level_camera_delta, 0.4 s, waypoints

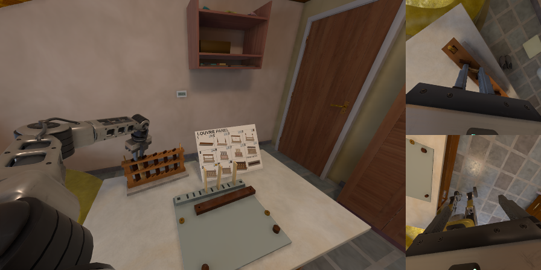R 347 173 -13, 0 100 0, 78 0 -63, 110. L -331 394 585, -29 94 17, 48 -1 88, 24. Base. Head 39 25. Camera 584, 0 42 91, 100 0 0

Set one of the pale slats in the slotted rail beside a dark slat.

R500500500 L500501500500500500510 B500500500
